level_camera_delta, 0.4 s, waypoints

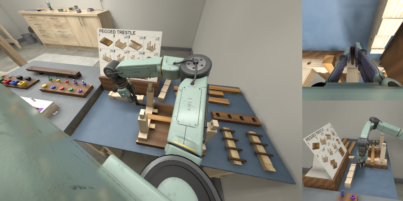R -106 500 419, 31 95 -6, 18 0 98, 11. Base. Head 31 49. Camera 573, 0 75 66, 100 0 0

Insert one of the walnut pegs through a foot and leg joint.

R502505500500500500489 B500500500
